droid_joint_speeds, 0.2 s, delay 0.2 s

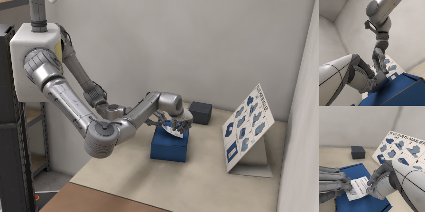R joints 39 58 -43 113 67 -54 38, 632 -194 912, -16 34 -93, 92 40 0, 3, tips 17 41 134, 25 60 135, 7 60 135, -11 60 132. L joints 29 10 -69 93 -65 -60 90, 578 -142 905, 81 -24 -53, -51 16 -85, 0, tips 18 -46 132, 23 -57 134, 9 -55 133, -11 -50 129. Torso joints 714. Base. Camera 289 -1605 1696, 16 89 -43, 99 -16 5

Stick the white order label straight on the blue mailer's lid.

[0.00, -0.01, -0.01, 0.00, -0.02, 0.00, 0.02, 0.97, 0.000, 0.000, 0.000, 0.000, 0.000, 0.000, 0.000, 0.000, 0.000, 0.000, 0.000, 0.000, 0.00, 0.00, 0.00, 0.00, 0.00, 0.00, 0.00, 1.00, 0.000, 0.000, 0.000, 0.000, 0.000, 0.000, 0.000, 0.000, 0.000, 0.000, -0.007, 0.000, 0.000, 0.000, 0.000, 0.00]
